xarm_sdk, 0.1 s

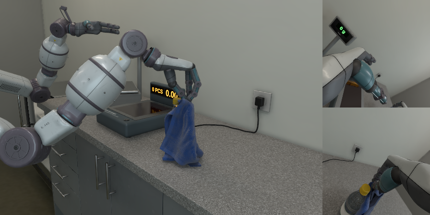R 994 -395 232, 33 -5 -94, 93 -16 34, 0, tips 23 47 154, 30 65 156, 6 61 152. L 777 162 448, 47 -88 -11, -88 -47 0, 119, tips 21 13 152, 30 -130 154, 6 -130 154. Camera 644 -1240 446, 28 92 -27, 96 -29 2
right.set_servo_cartesian([994.3, -395.1, 232.0, 160.3, -0.2, 80.4])
right.set_gripper_position(0)
right.move_thumb(22.5, 47.1, 153.6)
right.move_index(30.3, 64.5, 155.5)
right.move_middle(5.6, 61.3, 151.6)
left.set_servo_cartesian([777.3, 162.4, 448.2, -178.8, -84.0, -62.9])
left.set_gripper_position(850)
left.move_thumb(21.4, 13.5, 151.9)
left.move_index(29.9, -129.5, 153.6)
left.move_middle(5.8, -130.1, 154.5)

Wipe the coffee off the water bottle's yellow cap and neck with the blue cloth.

right.set_servo_cartesian([1006.5, -398.3, 228.0, 160.1, -0.2, 80.4])
right.move_thumb(26.1, 81.3, 138.1)
right.move_index(28.3, 38.9, 143.4)
right.move_middle(6.1, 56.6, 148.8)
left.set_servo_cartesian([777.4, 162.3, 448.0, -178.9, -84.0, -62.9])
